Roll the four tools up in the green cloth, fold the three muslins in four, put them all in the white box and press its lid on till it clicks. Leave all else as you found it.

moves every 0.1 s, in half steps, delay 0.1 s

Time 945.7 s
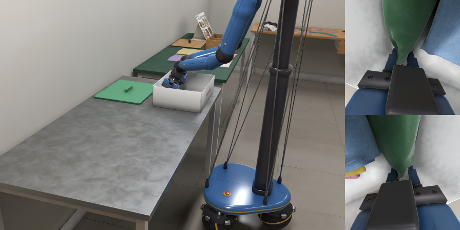C523 R512701837471590532409464519037e602616823 L495701779458590490586536465037e577617739

R502498500500500500507 L500496500500500500507
R500498500
R500498500
hold
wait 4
R502496502 L502496498
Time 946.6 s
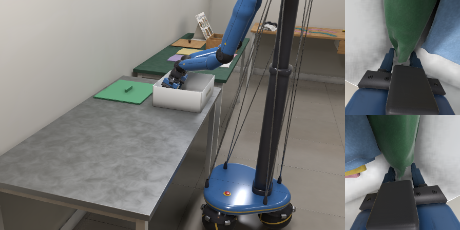C523 R512700837471590532409464519045e603616823 L495700779458590490586536465045e577617739

R502492502 L501492496
R502490502 L501488496500500502500
R505486503 L499486496
R505484503 L501484496
R503482504 L503482493
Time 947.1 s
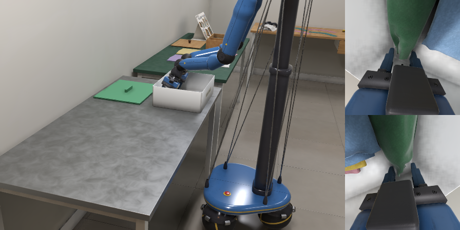C523 R513698837471590532409464519045e605617824 L495698778457590490586537465045e578617737

R503480504 L503482493502500500500
R505480503498500500500 L501480494
R507478503 L501478494502500498500
R507476503496500501500 L503476493502500498500
R507470503494500501500 L503470493504500497500
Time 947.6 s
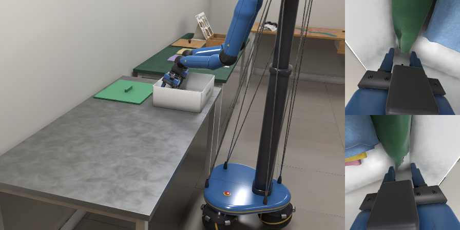C523 R514692838471591530409464519045e608618824 L495692776458590492586537465045e581618735

R509466503494502499500 L505466493505500495500
R509466503492502499500 L507466495507500495500
R508470501492500499500 L507470495507500495500
R506476501494500499500 L503476495505500495500
R502484502496500499500 L503484495
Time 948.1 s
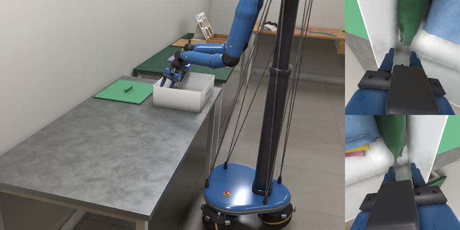C523 R517683839471593524409466522045e613619825 L497683775462592497588535467045e584619731

R500492500 L502492498
R500498500
hold
hold
R502482500496502499500 L504484497504498497500
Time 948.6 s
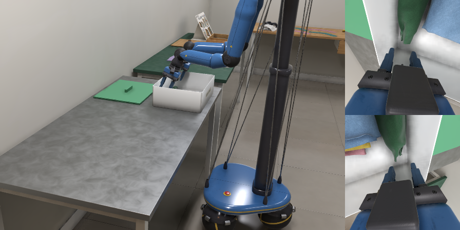C523 R517682839471593523409466523045e613619825 L497682774463593497588534467045e585619731

R504464497493502497500 L505468495507498495500
R506452497491500493500 L507456493507500495500
R506448497490500492500 L509448494507500495500
R504450497490502492500 L509442494508500497500
R504456497490502492500 L511440492508500497500
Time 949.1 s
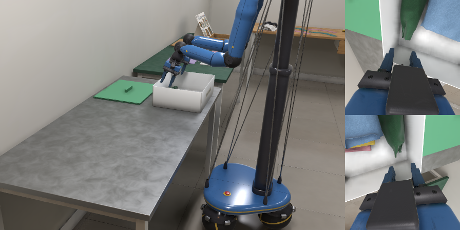C523 R518671838476596516407473526045e612619826 L499671773467594503590533470045e586619729

R501460496490502492500 L515434491506500497500
R497464494490500492500 L518426489506500499500
R495468493492500491500 L522420488504498501500
R492468491492500491500 L524418488505500503500
R492472489492500491500 L524422488505500503500
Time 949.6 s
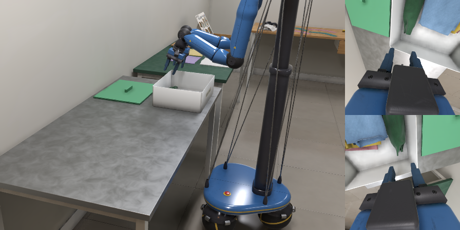C523 R517661837484598508406482529045e606617827 L504650770467594508590534472045e589620727

R492476491493500493500 L522430488505500503500
R495482493495500495500 L517448493
R497488494497500494500 L511466496
L504482497
L500496500500500500500
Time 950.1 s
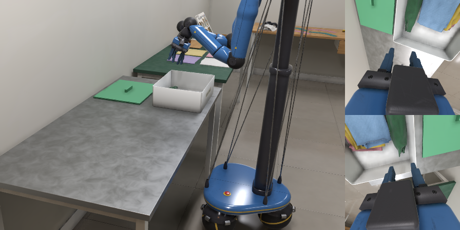C523 R516655835490599503405489529045e599615827 L509636768465593511589537473045e590620726

L500500500
hold
hold
R500500502
R503500506498502500500 B501501501
R506500509 B501503502
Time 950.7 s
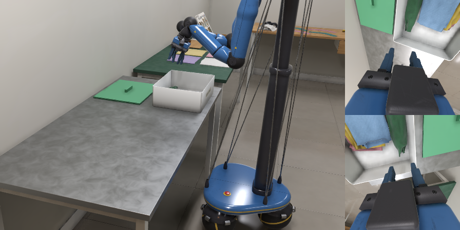C523 R516656835490599503405490529045e599615827 L509636767465593511589537473045e590620726

R508500511 B501504503
R510498512502502500500 B502505504
R513498514 B503506505
R515500518500502500500 B503507505
R516500522 B503507506
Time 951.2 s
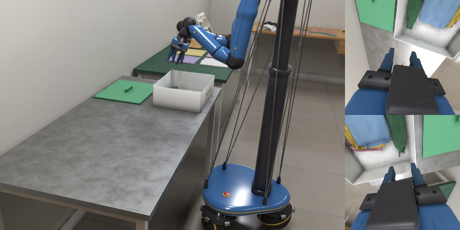C523 R516655835490599503405490530045e599616826 L507636763465593511589537474045e589620724

R518500526500502500500 B503508507
R521500529500504500500 B503509508
R523500531500504500500 B504510508
R524498531500504500500 B505511509
R525498533502504500500 B505512509
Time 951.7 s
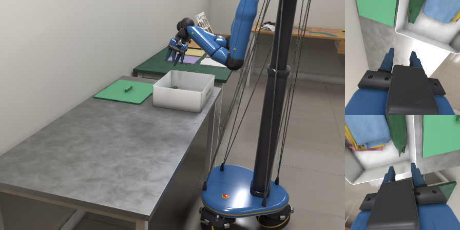C523 R516655835490599502405489530045e598617823 L504636756464593510590537477045e587620719

R527502535502504500500 B505512510
R528500537500504500500 B505512510
R530500539500504500500 B505513511
R532500541500504500500 B505514511
R532498541500506500500 B506515512
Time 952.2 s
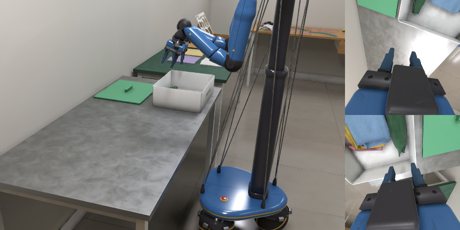C523 R516656835490599503405489529045e597618817 L499636745464593508591537481045e584620711

R532498542 B506515512
R531500542502504500500 B506515512
R533500544502506500500 B506515512
R535500546500506498500 B506515513
R534500546500506500500 B506515513
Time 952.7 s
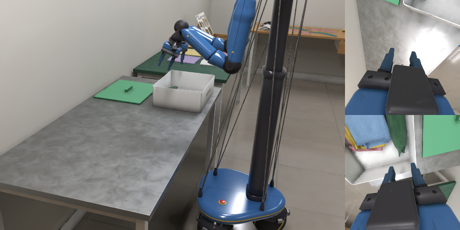C523 R516656835490599503405489530045e595619809 L495636731464593506592537485045e581620702

R536500545500504500500 B507516513
R535500545500504500500 B507516512
R533500544502506500500 B506515512
R532500544502506498500 B506515513
R534498544500504498500 B506515513
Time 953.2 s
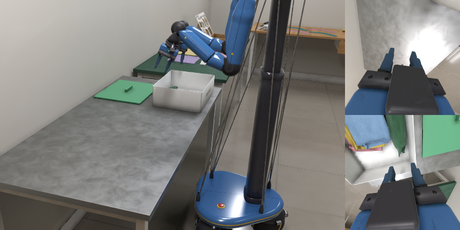C523 R516656835489599503405489530045e592620801 L491636717463593505592537490045e579620693

R533498544500504500500 B506515512
R533500543500506500500 B505514511
R531500539 B505514511
R528500537502504500500 B505513511
R528500537502504500500 B506513510
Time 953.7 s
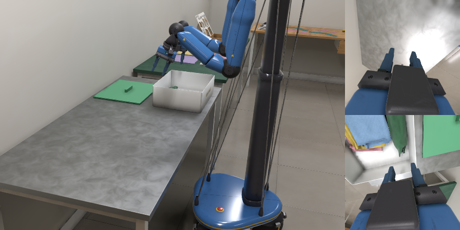C523 R516656835490599502405489529045e587620793 L488636704463593503593537494045e577620683

R526500536500504500500 B505512510
R524500534500504500500 B505511509
R524500532500504498500 B504510509
R522500530500504498500 B504510508
R520498528 B503509507
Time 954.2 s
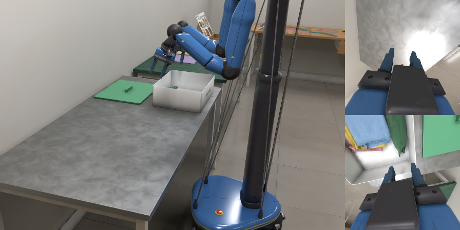C523 R516656835490599502405490530045e582620786 L486636694463593502593537497045e576620676

R518498524502502500500 B503508506
R516500520502504500500 B503507506
R514500518 B503507506
R512500517 B502506505
R509500513 B502504503
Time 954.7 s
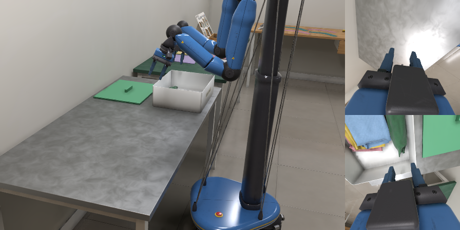C523 R515656835490599503405489529045e579620782 L485636687463593501593537499045e575620671

R507500509500502500500 B502503502
R505500507 B501502502
R503500504
hold
hold
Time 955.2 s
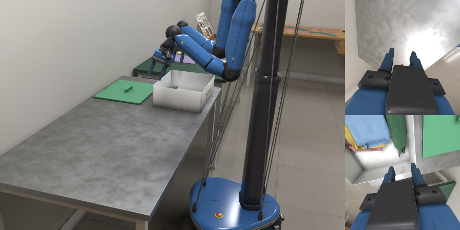C523 R515656835490599503405489530045e578620781 L485636685463593500593537500045e575620669

hold
hold
E498500
E483499
E455498
E423496
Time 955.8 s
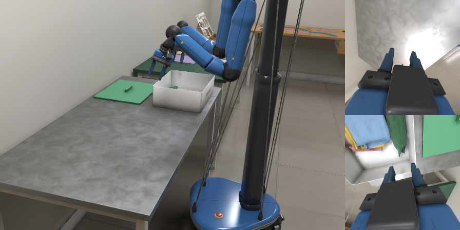C523 R516656835490599503405489530045e578620781 L485636685463593500593537500045e575620669

E399495
E392494
E404495
E434496
hold
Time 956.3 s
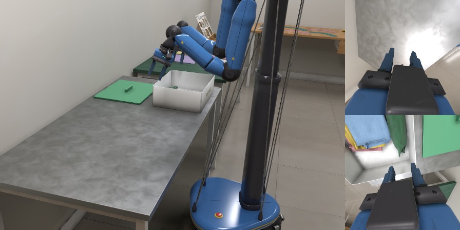C523 R516656835490599503405489530045e578620781 L485636685463593500593537500045e575620669

hold
hold
hold
hold
hold
R483496494
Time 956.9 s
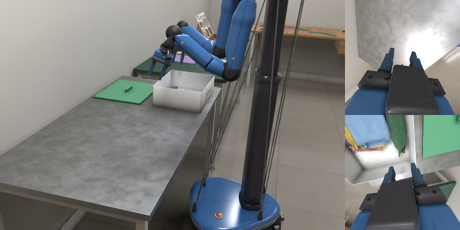C523 R516656835490599503405489530045e578620781 L485636685463593500593537500045e575620669

R461490487499500498500
R445488483
R434486480499498498500
R427482479498498497500
R420480480498500497500
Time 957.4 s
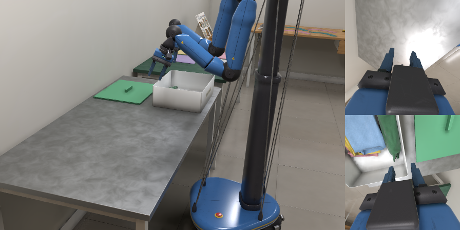C523 R502653831492600503405491529045e571619785 L485636685463593500593537500045e575620669

R419482481498500497500
R420482483
R422480488499498498500
R423480493499498498500
R418480497499500498500
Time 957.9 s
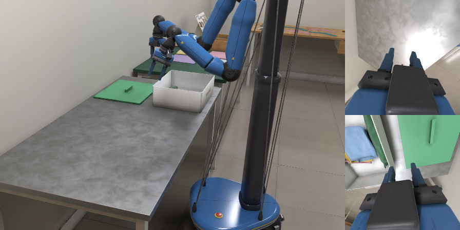C523 R480648826495600501404495528045e553613791 L485636685463593500593537500045e575620669

R413480500499500498500
R410478502499500498500
R407478502499500498500
R410478502499500498500
R417480503499500498500
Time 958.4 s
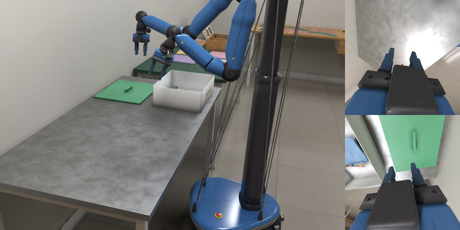C523 R455642826498600500404498528045e531600797 L485636685463593500593537500045e575620669

R427482504
R438484505500500500500
R456488504
R472492504
R488496502
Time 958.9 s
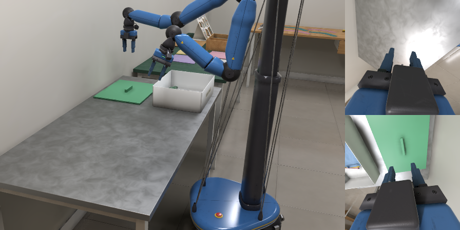C523 R438638827500600500404500528045e514582800 L485636685463593500593537500045e575620669

R496496500
R500498500500500500500
hold
hold
R502502499 L500500500
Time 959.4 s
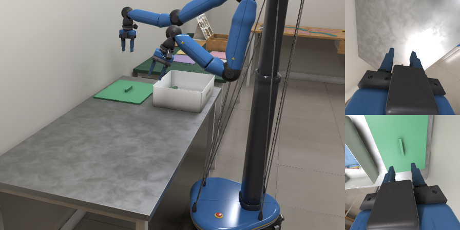C523 R437638827500600500404500528045e512580801 L485636685463593500593537500045e575620669

R502506499 L500504500
R500514500e500516500 L500514500e500516500
R500524500e500528500 L502526499e498530501
R500536500e500538500 L500534500e498538501
R500544500e500540500 L500542500e502540499
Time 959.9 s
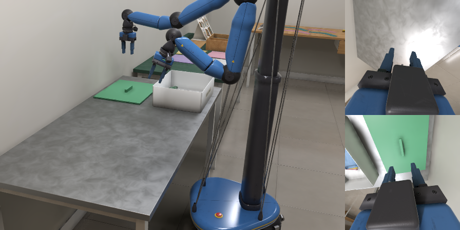C523 R437642827500600500404500528045e512583800 L485640685463593500593537500045e575623669

R500552500e500542500 L500552500e506542499
R500548500e500540500 L500550500e504542500
R500540500e500540500 L502542499e502540499
R500538500e500540500 L502538499e500540500
R502540499e500542500 L500540500e500540500
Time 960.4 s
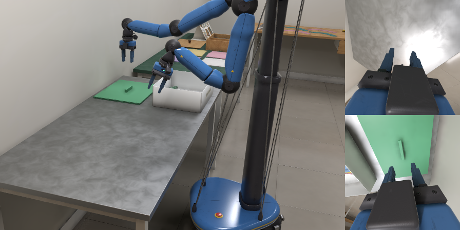C523 R437654827500600500404500528045e512594801 L485652685463593500593537500045e576635669

R500538500e500542500 L500538500e500540500
R500538500e500540500 L500538500e500540500
R500536500e500540500 L500538500e500540500
R500538500e500540500 L501540502e500540500
R500540500e500540500 L503540501e500540500
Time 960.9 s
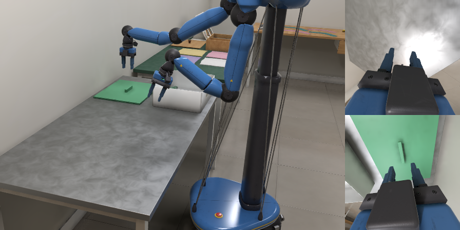C523 R437667827500600500404500528045e512606800 L485664685463593500593537500045e576646669

R500540500e500540500 L502540499e500540500
R500538500e500542500 L500538500e500540500
R500540500e500542500 L500540500e500540500
R502542499e500542500 L500540500e500540500
R502538499e500540500 L500540500e500540500
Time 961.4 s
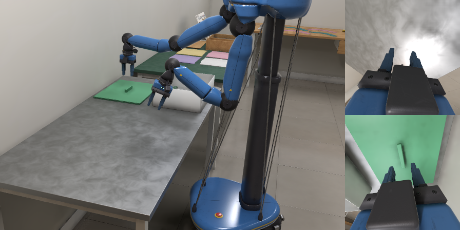C523 R437678827500600500404500528045e512617800 L485676685463593500593537500045e576657669

R500536500e500540500 L500538500e500540500
R500536500e500540500 L502536499e498540501
R501534502e500540500 L502532499e496540500
R501526502e500538500 L500524500e494536501
R500514500e500522500 L500514500e496522500
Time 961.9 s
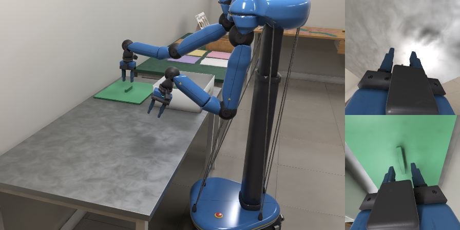C523 R437688827500600500404500528045e512628800 L485686685463593500593537500045e575668669

hold
L500500500
hold
hold
hold
R502510499500500500497
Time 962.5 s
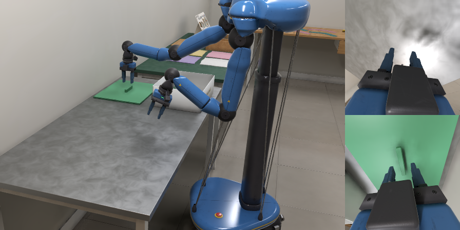C523 R437689827500600500404500528045e512631801 L485687685463593500593537500045e575671669

R504518500
R504526500
R503530501
R503532501500502500492
R503530501500502500492
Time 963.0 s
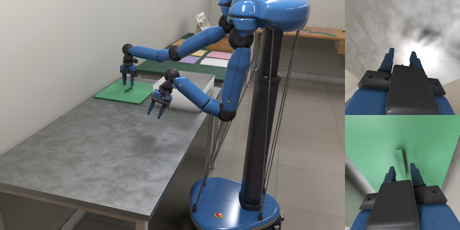C523 R438695827500600500404500528042e513631800 L485687685463593500593537500045e575671669

R502522499
R502514499
R502508499
hold
hold
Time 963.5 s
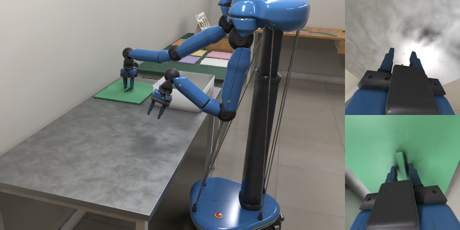C523 R438700827500600500404500529034e513631801 L485687685463593500593537500045e575671669

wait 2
R500502500
R500504500
R500504500
R500506500
R500506500
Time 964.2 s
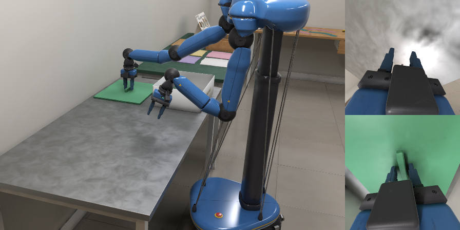C523 R438701827500600500404500529034e513631801 L485687685463593500593537500045e575671669

R500506500
R500506500
R500504500
R500504500
hold
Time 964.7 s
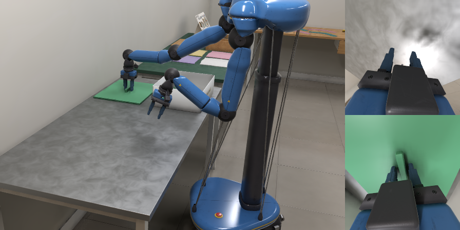C523 R438703827500600500404500529034e512630801 L485687685463593500593537500045e575671669

hold
R500500500
R500498500
hold
hold
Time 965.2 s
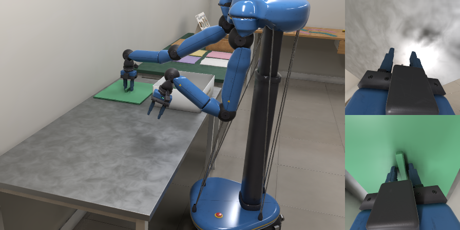C523 R438703827500600500404500529034e512631801 L485687685463593500593537500045e575671669

R500498500502500499486
hold
R500498500
hold
hold
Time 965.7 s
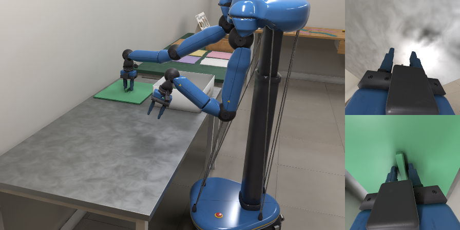C523 R438702827500600501404500529026e512630801 L485687685463593500593537500045e575671669

hold
R500498500500500500480
hold
hold
hold
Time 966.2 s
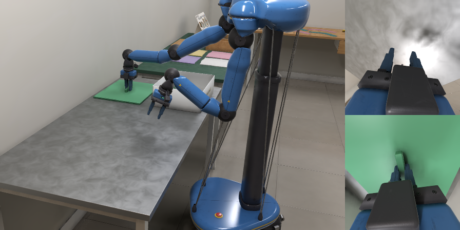C523 R438702827500600501404500529016e512630801 L485687685463593500593537500045e575671669

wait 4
R502496499 L500496500
R502490499e503494501 L500490500e500490500
R500478500e500480500 L502480499e502478499
R500466500e500466500 L502468499e502468499
R502456499e503464501 L502460499e500462500
R502448499e503464501 L502452499e496458500
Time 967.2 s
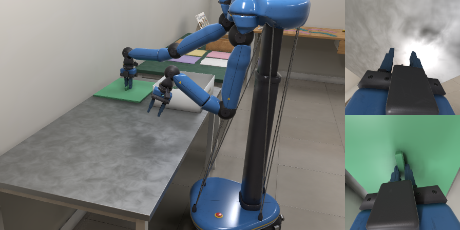C523 R438698827501600501404500529016e512626800 L485683685463593500593537500045e575667669

R502448499e503464501 L502450499e494460501
R500454500e503462501 L500456500e497460502
R500458500e500460500 L500460500e500460500
R500458500e500460500 L500460500e500460500
R502460499e500462500 L502462499e502460499
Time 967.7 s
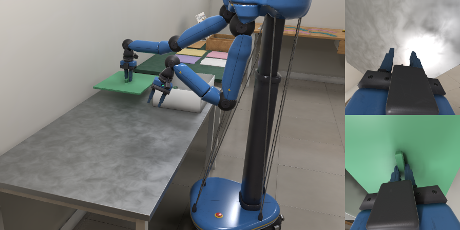C523 R438685827500600501404500529016e513616800 L485670685463593500593537500045e574656669

R502460499e501462502 L502462499e502460499
R500460500e501460502 L502462499e502460499
R500458500e501460502 L500460500e500460500
R500460500e501462502 L500462500e500460500
R500458500e501462502 L500460500e500462500
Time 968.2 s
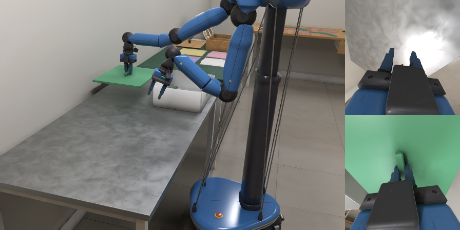C523 R438674827500600501404500529016e512605800 L485659685463593500593537500045e574645669

R502460499e500462500 L502462499e502462499
R502460499e500462500 L502462499e502460499
R502458499e501462502 L502460499e500460500
R500458500e501462502 L503460501e500460500
R500460500e501462502 L500462500e502460499
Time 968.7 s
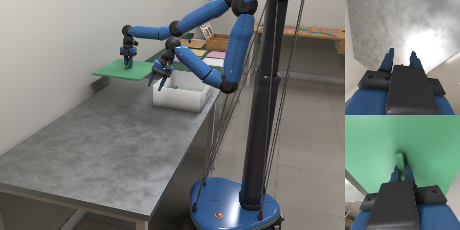C523 R438664827501600501404500529016e513594800 L485648685463593500593537500045e574634669

R500458500e501460502 L500460500e500460500
R500458500e500460500 L502460499e500460500
R502464499e500460500 L502464499e502460499
R502472499e498458501 L502474499e508462498
R500482500e498472501 L500486500e506476499
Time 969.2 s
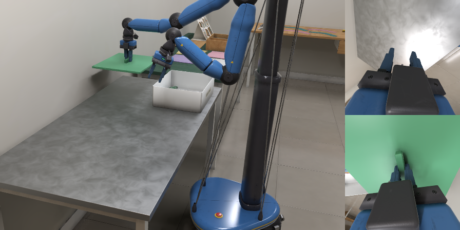C523 R438653827501600500404500529016e512583800 L485638685463593500593537500045e574623669

L500494500
hold
hold
hold
hold
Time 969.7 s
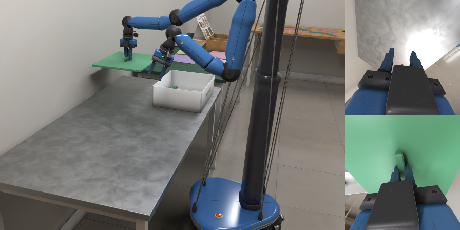C523 R438651827501600501404500529016e512579800 L485636685463593500593537500045e575620669

R518496495
R535498489
R551502485
R558500481
R566502479
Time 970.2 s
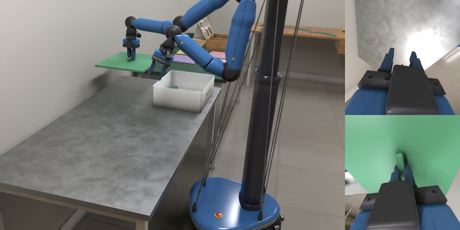C523 R444651825500600501404500529016e520590798 L485636685463593500593537500045e575620669

R570504477
R576506476
R579506474
R580506476
R580506476
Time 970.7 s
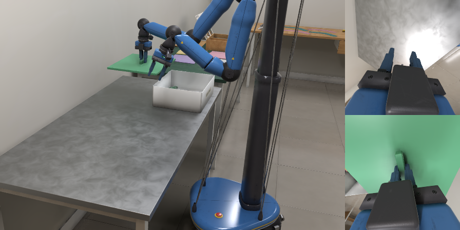C523 R464653819500600501404500529016e539607791 L485636685463593500593537500045e575620669

R579506474
R576506476
R572506478
R566506479
R563508478
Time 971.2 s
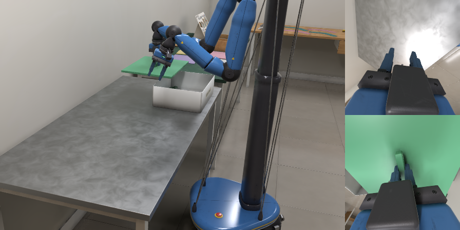C523 R486655813500600501404500529016e558616785 L485636685463593500593537500045e575620669

R562508479
R563508481
R563508481
R563510481
R560510480
